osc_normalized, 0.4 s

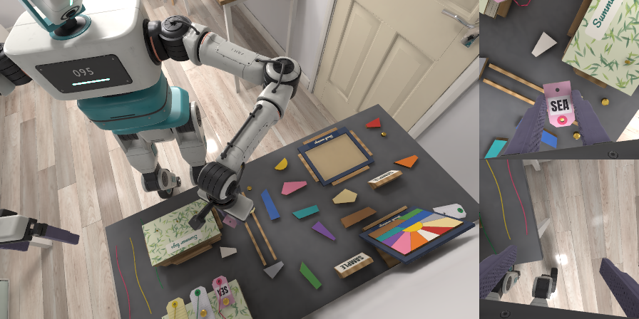R 509 -171 977, 0 0 -100, 0 -100 0, 128. L 483 317 906, 1 0 -100, -59 -81 -1, 39. Base. Camera 676 377 1598, -48 -3 -88, 11 99 -9

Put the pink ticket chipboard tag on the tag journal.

[0.000, 0.000, 0.000, 0.000, 0.000, 0.000, -1.00, -0.125, -0.320, 0.104, 0.008, 0.010, 1.000, 0.42, 0.000, 0.000, 0.000]
